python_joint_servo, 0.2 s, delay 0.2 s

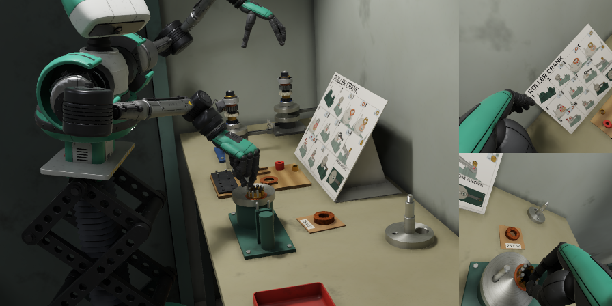R joints 116 70 -118 136 47 -76 92, 447 -227 128, 3 -1 -100, 95 -30 3, 0, tips 16 39 124, 16 56 126, 7 45 63, -10 43 56, -22 42 51. L joints 105 71 -60 112 82 -94 38, 480 294 384, 0 -1 -100, -100 1 0, 96, tips 15 12 123, 21 -106 124, 4 -106 125, -13 -107 122, -28 -104 102. Torso joints 229. Base. Camera 581 -1564 660, -12 94 -32, 99 10 -8
right.servo_j([2.027, 1.215, -2.061, 2.369, 0.814, -1.320, 1.603])
right.gripper.move(0.000)
right.move_thumb(0.016, 0.039, 0.124)
right.move_index(0.016, 0.056, 0.126)
right.move_middle(0.007, 0.045, 0.063)
right.move_ring(-0.010, 0.043, 0.056)
right.move_little(-0.022, 0.042, 0.051)
left.servo_j([1.830, 1.241, -1.043, 1.950, 1.433, -1.640, 0.657])
left.gripper.move(0.096)
left.move_thumb(0.015, 0.012, 0.123)
left.move_index(0.021, -0.106, 0.124)
left.move_middle(0.004, -0.106, 0.125)
left.move_ring(-0.013, -0.107, 0.122)
left.move_little(-0.028, -0.104, 0.102)
torso.move(0.229)
base.move(0.000, 0.000, 0.000)

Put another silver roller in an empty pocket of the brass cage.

right.servo_j([2.008, 1.210, -2.069, 2.363, 0.791, -1.311, 1.616])
right.move_thumb(0.016, 0.048, 0.121)
right.move_index(0.018, 0.045, 0.123)
right.move_little(-0.021, 0.041, 0.051)
